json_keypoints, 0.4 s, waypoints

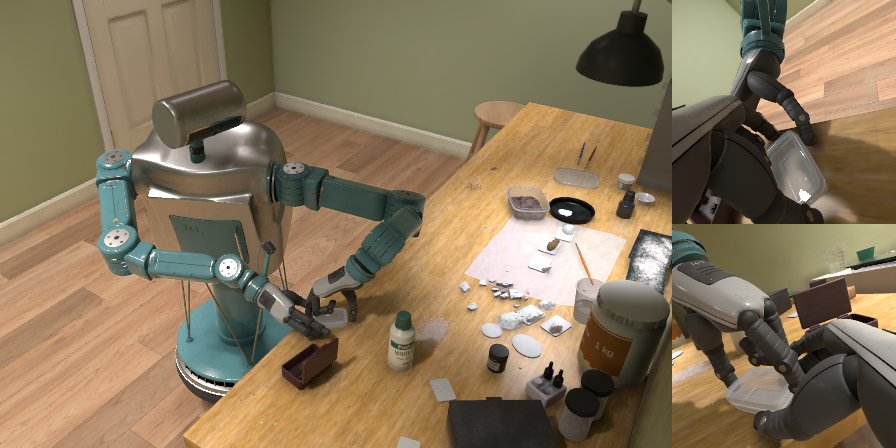R 529 363 16, -19 86 -47, 94 29 15, 59, tips 16 20 125, 22 108 123, 4 78 126. L 528 386 20, 3 1 -100, -19 98 1, 52, tips 15 -1 124, 15 -93 125, 6 -43 72. Camera 1485 517 901, -83 -10 -55, -13 99 1
{"right": {"points": [552.2, 259.6, 72.0, 492.2, 351.8, 10.0, 566.7, 374.7, 22.1], "thumb": [16.2, 19.5, 124.9], "index": [21.6, 108.4, 123.2], "middle": [3.7, 78.4, 125.9]}, "left": {"points": [524.1, 384.6, 140.1, 521.5, 421.6, 20.3, 535.0, 350.5, 19.9], "thumb": [14.9, -0.7, 124.0], "index": [15.0, -92.9, 125.3], "middle": [6.4, -43.4, 72.2]}}

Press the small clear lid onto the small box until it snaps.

{"right": {"points": [552.8, 259.7, 70.7, 493.1, 351.9, 8.7, 566.7, 374.5, 20.3], "thumb": [16.1, 21.0, 124.8], "index": [21.6, 109.2, 123.0], "middle": [3.2, 78.5, 126.5]}, "left": {"points": [524.6, 383.9, 159.3, 521.9, 421.3, 39.6, 535.6, 349.4, 39.2], "thumb": [14.9, -0.3, 124.0], "index": [15.1, -92.2, 125.3], "middle": [6.4, -44.0, 73.4]}}
